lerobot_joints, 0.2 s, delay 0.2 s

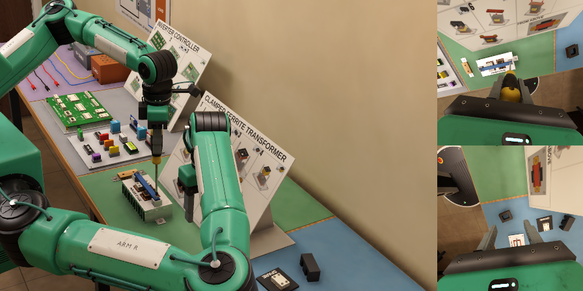R joints 107 68 -86 125 -73 102 -22, 438 -313 181, 0 1 -100, 99 -16 -1, 60. L joints 119 10 -96 97 118 -86 51, 480 -66 220, -1 0 -100, -55 -84 0, 31. Torso joints 498. Camera -213 -1099 922, 57 66 -49, 77 -63 6
{"right_j1.pos": 106.5, "right_j2.pos": 67.9, "right_j3.pos": -85.9, "right_j4.pos": 124.7, "right_j5.pos": -73.1, "right_j6.pos": 101.6, "right_j7.pos": -22.1, "right_grip.pos": 55, "left_j1.pos": 118.6, "left_j2.pos": 10.2, "left_j3.pos": -96.4, "left_j4.pos": 96.6, "left_j5.pos": 118.0, "left_j6.pos": -85.9, "left_j7.pos": 50.8, "left_grip.pos": 29, "t1.pos": 498.0}

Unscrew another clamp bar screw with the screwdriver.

{"right_j1.pos": 106.5, "right_j2.pos": 67.9, "right_j3.pos": -85.9, "right_j4.pos": 124.7, "right_j5.pos": -73.1, "right_j6.pos": 101.6, "right_j7.pos": -22.1, "right_grip.pos": 55, "left_j1.pos": 125.8, "left_j2.pos": 9.1, "left_j3.pos": -104.8, "left_j4.pos": 97.1, "left_j5.pos": 124.7, "left_j6.pos": -78.9, "left_j7.pos": 103.5, "left_grip.pos": 0, "t1.pos": 498.1}
